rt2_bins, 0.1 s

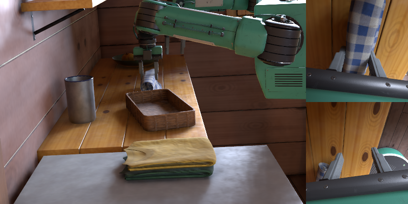R 553 -422 919, 9 2 -100, -81 -58 -9, 60. L 595 -170 857, 0 0 -100, -97 -24 0, 45. Base. Camera -13 1717 1261, 29 -92 -25, -96 -29 -6

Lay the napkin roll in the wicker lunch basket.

0 128 128 128 128 128 128 117 127 134 144 128 128 128 164 128 128 128
